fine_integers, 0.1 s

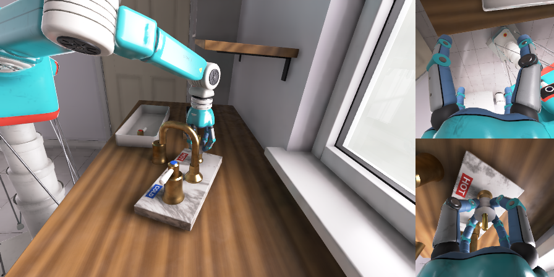R 414 -554 82, 0 0 -100, 27 -96 0, 28, tips 0 -21 121, 21 0 122, 0 21 122, -21 0 122. L 413 74 298, 0 0 -100, 0 -100 0, 126, tips 0 73 123, 73 0 123, 0 -73 123, -73 0 123. Base. Camera 46 -966 379, 63 64 -44, 74 -67 9
41429,-55360,8227,31066,4354,30,2846,0,-2067,12101,2085,0,12184,0,2119,12184,-2103,0,12175,41263,7403,29829,-31413,9,27,12610,0,7273,12311,7279,0,12309,0,-7278,12309,-7280,0,12308,0,0,0

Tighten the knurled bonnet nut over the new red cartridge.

41408,-55382,8386,31208,-3154,-2,1389,0,207,10663,-1414,0,9685,0,-1376,9687,1372,0,9704,41224,7409,29848,-31414,10,10,12610,0,7273,12311,7279,0,12308,0,-7278,12309,-7280,0,12308,-5,0,-1
